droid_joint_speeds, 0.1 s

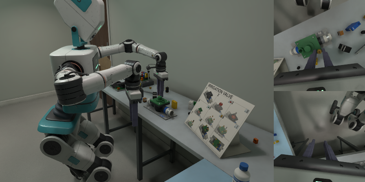R joints 117 74 -110 127 -80 91 -138, 345 -310 147, 0 0 -100, -17 99 0, 39. L joints 99 21 -104 76 -79 82 -111, 540 113 101, 1 1 -100, -28 96 1, 25. Torso joints 200. Base. Camera 324 -1125 616, 4 93 -36, 100 -5 -2

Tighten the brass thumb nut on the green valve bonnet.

[0.02, 0.00, 0.01, -0.01, 0.02, 0.02, 0.00, 0.69, 0.13, -0.01, -0.18, 0.03, 0.15, -0.13, 2.02, 0.80, -0.008, 0.000, 0.000, 0.00]
